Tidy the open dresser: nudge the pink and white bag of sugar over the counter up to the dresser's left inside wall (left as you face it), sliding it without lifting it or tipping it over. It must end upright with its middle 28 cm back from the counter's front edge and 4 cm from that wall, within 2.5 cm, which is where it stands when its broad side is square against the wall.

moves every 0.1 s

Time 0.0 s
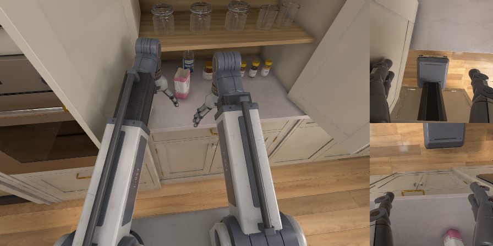C552 R530629358500600500401500488126t500425646i512574647m488574647e532579335 L473630378500600500599500511126t500575645i512426646m488426647e470577354

R500499499 L500499499i500499500
Lt500492504i500503501m500504502
Lt500462511i500517507m500514506
Lt500430507i500539510m500537510
Lt500407490i500558508m500558507
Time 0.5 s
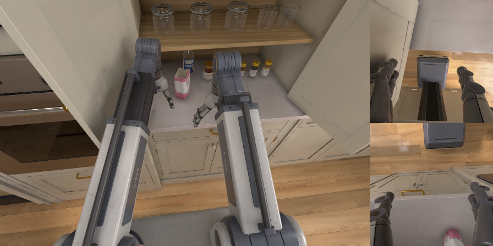C552 R530629358500600500401500488126t500425646i512574647m488574647e532579335 L473630378500600500599500512088t500544656i512439652m488438652e470577354

Lt500418476i500547504m500547504
Li500529500
hold
Lt500485490m500510499
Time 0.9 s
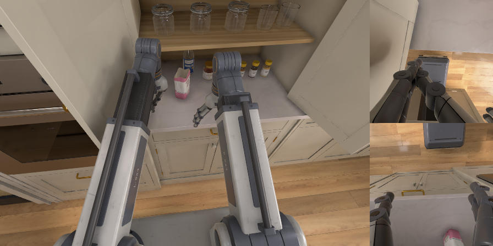C552 R530629358500600500401500488126t500425646i512574647m488574647e532579335 L473630378500600500599500512000t500477642i512475657m488475657e470577354

Lt500487491m500510499
R501499500 L502500501502501500500t500487490i500510499m500510500
R504499500 L505502503504502500500t500488490m500509500
R508499500 L510506506508503501500t500486488
R512499500 L515510510512504501500m500512499
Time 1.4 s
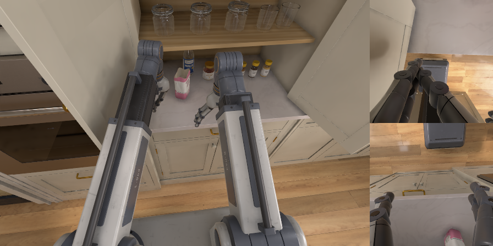C552 R531630358500600500401500488126t500425646i512574647m488574647e534579335 L474631379500600504600500510000t500479643i512476658m488474658e472579352

R516499501 L520513512515506501500t500484487m500512499
R518499501 L522515514517506501500i500508499m500512499
R519499501 L522515515518507501500t500485487
R519498501 L522515515518507501500
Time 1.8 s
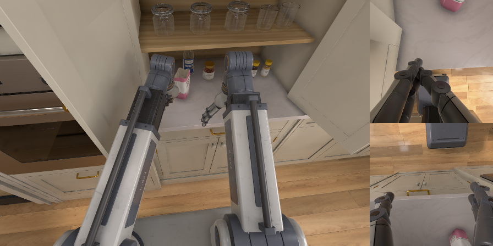C552 R539630359500600500401500488126t500425646i512574647m488574647e539579336 L484638386499596529600501500000t500480643i512476657m488476658e479586345

R518498501 L523516515518507500500t500485486m500512499
R516499501 L523516515518507499500
R513499501 L522516516518507499500t500480482i500507500
R509499501 L522516516518506499500t500483484m500510499
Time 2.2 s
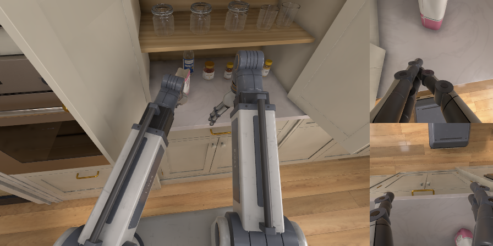C552 R546629359500600500401500488126t500425646i512574647m488574647e545579337 L493645394503585552599502490000t500480642i512476658m488477658e485597339

R505499500 L522516515518506499500t500483484m500510499
L522517515518507499500t500482483m500510499
L522517516518507499500t500485486i500509499
L522517517518506498500
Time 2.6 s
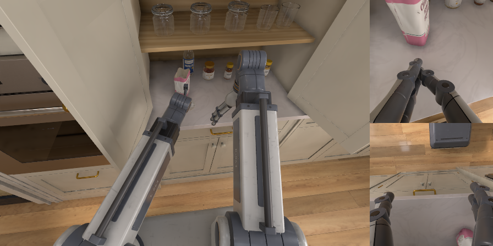C552 R547629360500600500401500488126t500425646i512574647m488574647e546579337 L503652402510569571598505481000t500480642i512476658m488476658e489611335

L521516516518506497500
L519515514517506497500t500485485i500507499
L515512511513505498500
L511508508509504499500i500506499
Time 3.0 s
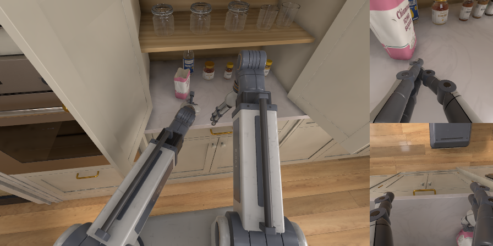C552 R547629360500600500401500488126t500425646i512574647m488574647e545579337 L511658408518551584597507475000t500481642i512478658m488477658e491624334

L507504504506502499500t500484484i500505500m500508499
Lt500485485i500504500
Lt500485485
Lt500484484i500504500
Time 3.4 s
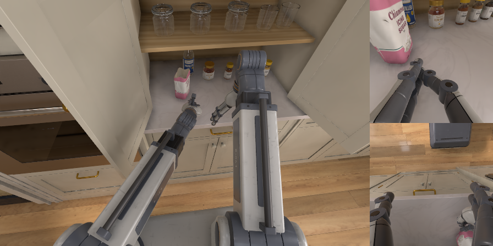C552 R547629360500600500401500488126t500425646i512574647m488574647e545579337 L513659410520546586596508474000t500482641i512477658m488478658e492628334

Lt500485485i500506499
Lt500484485
Lt500480481
R499498498 L499498499t500482484
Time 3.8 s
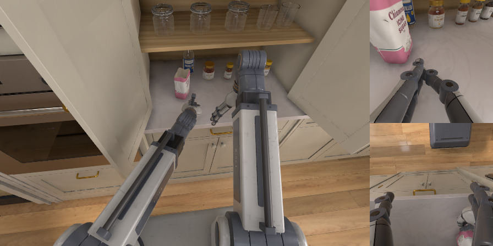C552 R547629360500600500401500488126t500425646i512574647m488574647e545579337 L513659410520546586596508474000t500483641i512479658m488479658e492628334

hold
hold
hold
L501499507
L503500516501499499500
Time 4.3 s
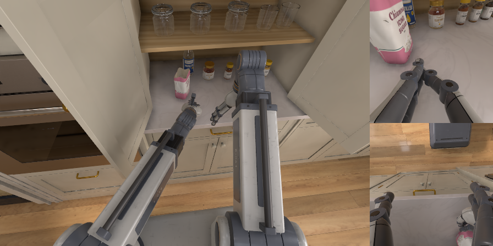C552 R547629359500600500401500488126t500425646i512574647m488574647e545579337 L513659411520546586596508474000t500483641i512478658m488479658e492628335

L505502528502497499500t500480481
L505503536503496499500t500484485
L506503539503496499500t500484485
L507503538503496499500t500480481
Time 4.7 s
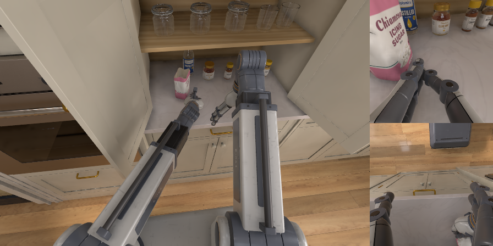C552 R547629359500600500401500488126t500425646i512574647m488574647e545579337 L516661425516543589597507479000t500483641i512479658m488479658e497631348

L507502536502497499500t500482484
L506501533502498499500
L501500527501498500500
L497500521501498500500
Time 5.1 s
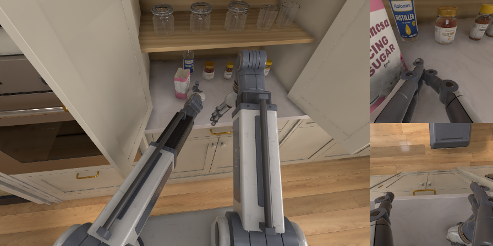C552 R547629359500600500401500488126t500425646i512574647m488574647e545579337 L518662440513541590598506483000t500483641i512479658m488480658e501633361

L492499513
L489499507
L486498505500498500500t500483485
L483498506500496500500t500484485
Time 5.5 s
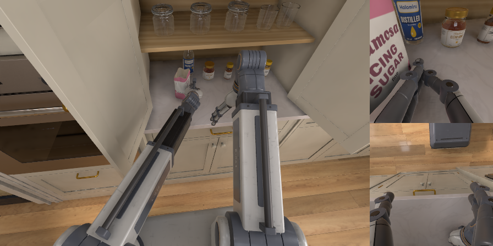C552 R547629359500600500401500488126t500425646i512574647m488574647e545579337 L514662444512540591599507484000t500483641i512479657m488480658e499634365

L478498508500495500500t500483484
L473499509500494500500t500484485
L470499510500494500500t500483485m500506499
L469499510500493500500t500480481m500507499
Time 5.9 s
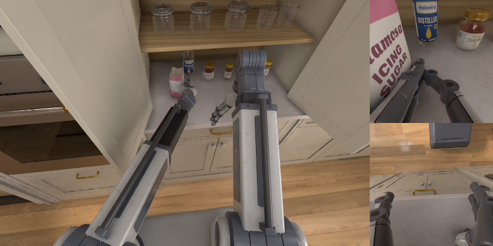C552 R547629359500600500401500488126t500425646i512574647m488574647e545579337 L504662448504540591599507492000t500484641i512480657m488481657e494633369

L469499510500493500500t500482484m500508498
L470499509500493500500
L469499508500493500500m500509498
L469498507500493500500t500479481
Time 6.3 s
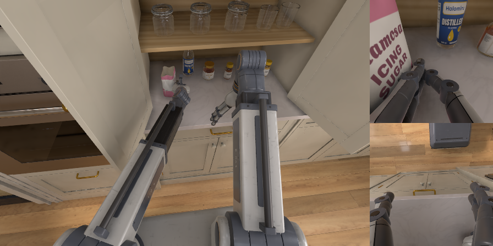C552 R547629359500600500401500488126t500425646i512574647m488574647e545579337 L492662452495540591600507503000t500484641i512481657m488482657e490634372

L468498506501493500500t500480483m500510498
L468499506501493500500t500481483i500503500
L469499505500493500500t500483484
L470499504500492500500t500481483m500511498
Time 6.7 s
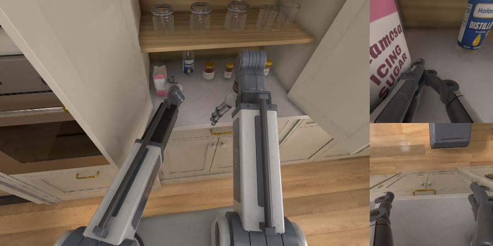C552 R547629359500600500401500488126t500425646i512574647m488574647e545579337 L480662455485540590599507513000t500483641i512481657m488482657e484634375

L475499503500493499500i500504500m500509498
L481499502500495499500t500483485i500505499m500506499
L485498501500496500500i500506499m500505499
L488499500500496500500i500507499m500504500
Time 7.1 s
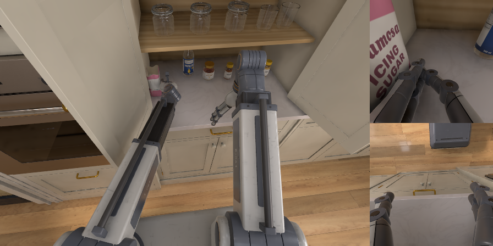C552 R547629359500600500401500488126t500425646i512574647m488574647e545579337 L472662456478540589597507521000t500483641i512481657m488481657e481634377

L490498500500496500500i500507499
L492498500500497500500i500509498
Li500511498
Li500512498
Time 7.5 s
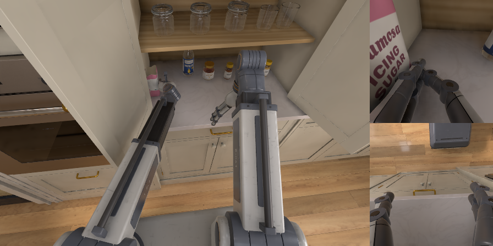C552 R547629359500600500401500488126t500425646i512574647m488574647e545579337 L469662456474540588596507526000t500482641i512482657m488481657e481634378

Lt500481484i500513497
Lt500480482i500514497
Lt500484485i500515497
L505498498500501499500t500484485i500517496
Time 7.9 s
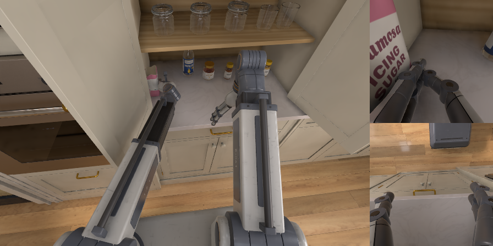C552 R547629359500600500401500488126t500425646i512574647m488574647e545579337 L469662456473540588596507526000t500482641i512483657m488481657e481634378

L512497496500502499500i500518496
L521495489500504500500i500509498
L525493480500506500500t500481483i500502500
L522491467499507500500i500501500
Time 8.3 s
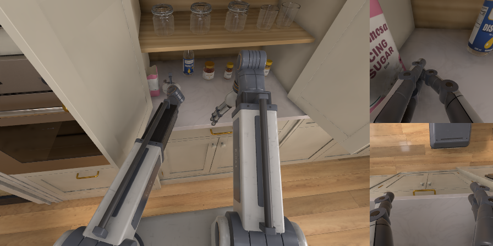C552 R547629359500600500401500488126t500425646i512574647m488574647e545579337 L478660450480541589598507519000t500482640i512481657m488480657e485632373

L517491458498508500500i500501500
L513490454498508500500t500482484i500503500
L512490455498508500500t500483485
L511491458498507500500t500485486m500505499
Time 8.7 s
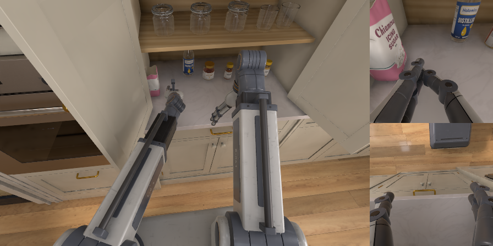C552 R547629359500600500401500488126t500425646i512574647m488574647e545579337 L484657432490543590599507508000t500481640i512479658m488480658e485628355

L510492463498506500500t500484485
L507494472499505500500t500486487
L505496481499504500500t500486488
L503497491t500484486
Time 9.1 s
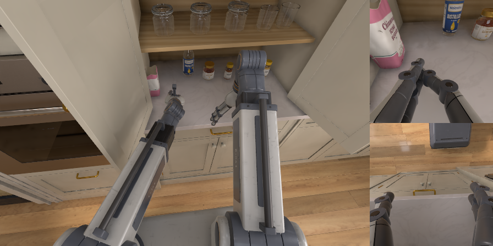C552 R547629359500600500401500488126t500425646i512574647m488574647e545579337 L487655421496545589600508501000t500481640i512479658m488480657e483625343

L501498497t500486489
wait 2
Lt500486489
Lt500486490m500505498
Lt500485489m500505498
Lt500485489i500503500m500506497
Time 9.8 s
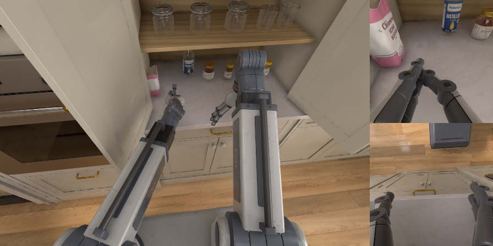C552 R547629359500600500401500488126t500425646i512574647m488574647e545579337 L487655421496545589600508501000t500480641i512479658m488479658e483625342

Lt500483487
Lt500488490m500506497
Lt500487489m500506498
Lt500488490m500505500
Lt500490492
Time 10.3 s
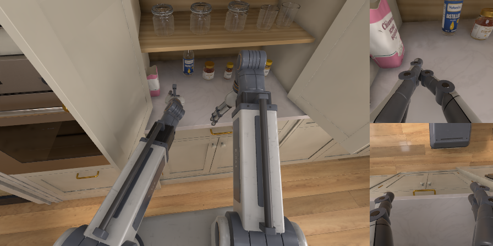C552 R547629359500600500401500488126t500425646i512574647m488574647e545579337 L487655421496545589600508501000t500478640i512476658m488480656e483625342

Lt500489492
Lm500508499
Lt500486489
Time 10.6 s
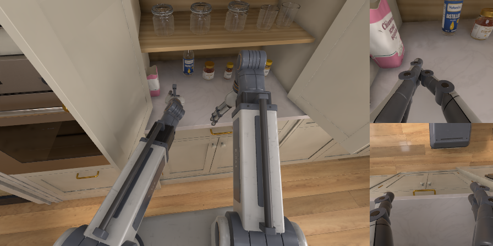C552 R547629359500600500401500488126t500425646i512574647m488574647e545579337 L487655421496545589600508501000t500478641i512476658m488480657e483625342

Lt500490493m500507499
Lt500488491m500507500
Lt500489492
Lt500491493m500506500
Lt500490491m500506499
Lt500489490m500508499
Lt500487488
Lt500490491
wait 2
Lt500485486
Lt500486488
Lt500485486
Lt500487489
hold
Lt500486489
Lt500488491
Lt500486490
hold
Lt500489491
Lt500488489
Lt500487489
Lt500489490
Lt500486488
Lt500486487
Lt500485487
Lt500487489
hold
Lt500486489
Lt500487490m500506498
Lt500486490m500506498
Lt500484488m500506498
Lt500488491m500507497
Lt500486490m500507497
hold
Lt500489492
Lt500489491m500505500
hold
Lt500487489
Lt500490492i500506499m500509499
Lt500489492m500507500
Lt500491494
Lt500489492m500506500
Lt500487490m500503500
Lt500487489m500504500
Lt500491492
hold
Lt500490492
Lt500488491
Lt500490492
Lt500491492
hold
Lt500491491
Lt500490491
hold
Lt500489491
Lt500485486
Lt500486487
Lt500489490
Lt500487489
hold
Lt500486490
Lt500488491
hold
Lt500487490
Lt500489492
Lt500488491
Lt500488490
Lt500487489
Lt500486488
Lt500487489
hold
Lt500487490m500503500
Lt500486490
Lt500485489i500503499
Lt500486490i500504498
Lt500487491
Lt500490493
Lt500490492i500502498m500504500
Lt500490492i500503499m500504500
Lt500491494i500505499
Lt500492495i500504500
Lm500504500
Lt500491494i500504500m500503500
Lt500493495i500506500m500504500
Lt500492495i500504500m500505500
Lt500493496i500505500
Lt500492495i500504500m500505499
Lt500494496i500504500
Lm500506499
Lm500508499
Lt500495495i500505500m500508499
Li500504500
Lm500507500
Lt500493493i500505500
Lt500493493
Lt500492492m500504500
Lt500491491
Lt500489490i500503500m500505499
Lt500490491
Lt500489491
Li500505500
Lt500488491
Lt500488492
Lt500487491i500503500
Lt500489492i500502500m500505498
Lt500488492
Lt500486490i500505500
Lt500490493m500507498
Lt500488491i500505500
Lt500491494m500511498
Lm500507499
Lt500490493i500505500m500511498
Lt500491493i500505499m500506500
Lt500491494i500505500m500511499
Lt500492494i500506500m500507500
Li500508499
Li500506500
Lm500508499
Li500507499m500507499
Li500506499
Li500506499
Lt500491494i500507498
Li500507498m500507499
Li500507497
Lm500507499
Li500505498m500508499
Lt500492494i500504498
Li500505499
Lt500492494m500509499
Li500505500m500508499
Lt500492495
Li500505500
Li500505500
Lt500494496i500506500m500509499
Li500505501
Lm500509498
Li500505500m500508498
done
